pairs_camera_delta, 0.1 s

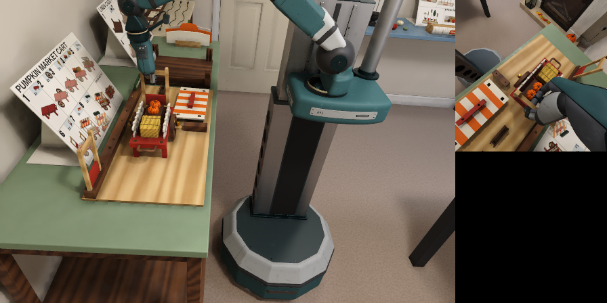R -243 -253 1060, 1 24 97, 5 97 -24, 0, tips 19 50 119, 18 60 108, 5 39 63. Base. Camera 1501, 8 -77 -63

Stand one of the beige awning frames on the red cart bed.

position x=+0 y=+0 z=+3 rotation rx=+0.1 ry=+0.2 rz=+0.0 thumb thumb_x=+1 thumb_y=+6 thumb_z=-3 index index_x=+0 index_y=-1 index_z=+0 middle middle_x=+0 middle_y=-1 middle_z=+1 | base forward=+0 left=+0 turn_left=+0.0
